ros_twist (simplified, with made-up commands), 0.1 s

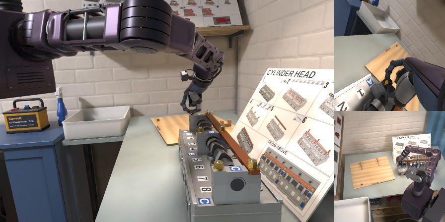R 419 -362 132, 0 0 -100, 49 87 0, 0, tips 7 29 91, 22 46 92, 5 37 58, -8 34 53, -17 33 48. Base. Camera -168 -767 294, 73 65 -21, 65 -76 -5

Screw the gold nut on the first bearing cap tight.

twist: {linear: {x: 0.000, y: 0.000, z: 0.000}, angular: {x: 0.00, y: 0.00, z: 0.00}}
gripper: {position: 0.000}
thumb: {thumb_x: 0.012, thumb_y: 0.002, thumb_z: -0.009}
index: {index_x: -0.014, index_y: 0.005, index_z: -0.003}
middle: {middle_x: 0.000, middle_y: 0.000, middle_z: 0.000}
ring: {ring_x: 0.000, ring_y: 0.000, ring_z: 0.000}
little: {little_x: 0.000, little_y: 0.000, little_z: 0.000}
cmd_vel: {linear: {x: 0.000, y: 0.000}, angular: {z: 0.00}}
